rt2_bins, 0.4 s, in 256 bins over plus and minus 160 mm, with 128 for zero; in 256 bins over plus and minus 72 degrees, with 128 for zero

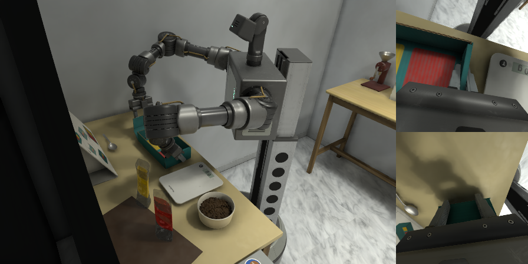R 544 -114 66, -11 23 -97, -82 -56 -3, 60. L 351 133 20, -45 -31 -84, -57 82 0, 9. Base. Camera 341 1148 808, -5 -84 -54, -100 4 3

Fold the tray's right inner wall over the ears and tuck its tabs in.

0 119 146 135 118 108 171 117 128 128 128 128 128 128 255 128 128 128
